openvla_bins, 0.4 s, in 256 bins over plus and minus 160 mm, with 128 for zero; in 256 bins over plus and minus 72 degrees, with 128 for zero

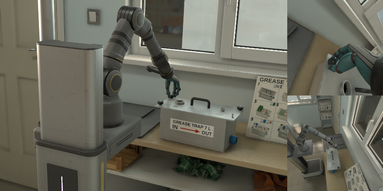R 133 -3 1899, -5 96 28, 75 -15 65, 20, tips 12 23 104, 18 57 105, 4 55 105. Base. Camera 692, 3 -96 -28

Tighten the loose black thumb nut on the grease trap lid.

128 127 128 126 190 146 21 127 122 129 128 132 129 127 130 129 128 128 128
